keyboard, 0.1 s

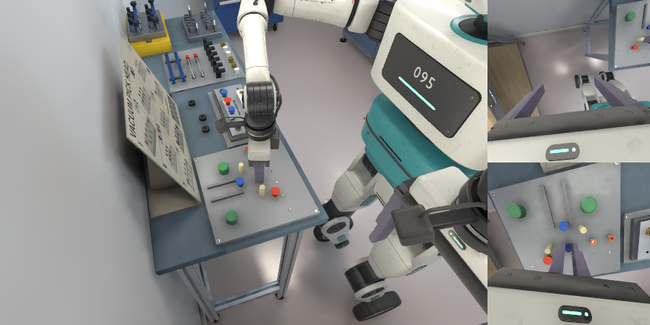R 17 632 459, 0 100 0, 5 0 100, 16. L 204 404 114, 0 100 0, -30 0 95, 128. Base. Camera 653, -3 78 62, 100 4 0

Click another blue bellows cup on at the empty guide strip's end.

R> r6 x3
